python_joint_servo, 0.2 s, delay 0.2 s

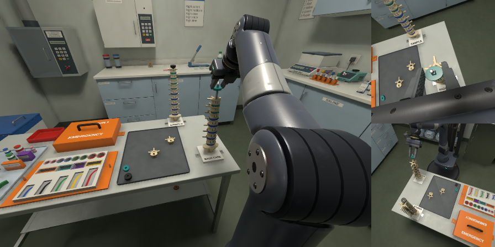R joints 18 12 49 12 80 -16, 543 -110 371, 64 0 -77, 0 -100 -1, 34. Torso joints 232. Base. Head -12 32. Camera 28 134 540, 83 -18 -53, -21 -98 0
arm.servo_j([0.317, 0.214, 0.863, 0.209, 1.400, -0.280])
arm.gripper.move(0.034)
torso.move(0.232)
base.move(0.000, 0.000, 0.000)
head.move(-0.217, 0.559)

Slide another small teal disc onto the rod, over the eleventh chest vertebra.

arm.servo_j([0.316, 0.176, 1.024, 0.214, 1.279, -0.307])
arm.gripper.move(0.024)
